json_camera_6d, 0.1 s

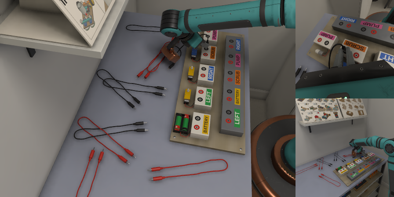R 242 -232 1187, 68 20 71, 39 72 -58, 11. Camera 852, 0 -63 -78
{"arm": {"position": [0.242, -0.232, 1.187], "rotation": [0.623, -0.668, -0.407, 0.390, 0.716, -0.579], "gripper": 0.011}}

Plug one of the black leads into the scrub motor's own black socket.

{"arm": {"position": [0.243, -0.227, 1.195], "rotation": [0.635, -0.662, -0.399, 0.390, 0.720, -0.574], "gripper": 0.000}}
